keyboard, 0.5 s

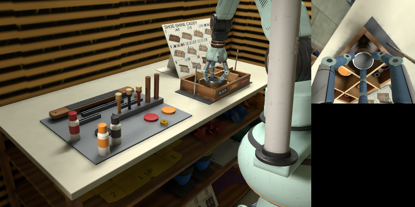R 274 443 1221, -1 100 0, -86 -1 52, 47, tips 0 -31 147, 28 15 147, -27 16 146. Base. Camera 527, 1 43 91, 100 -2 0

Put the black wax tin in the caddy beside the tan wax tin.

> f3 x15
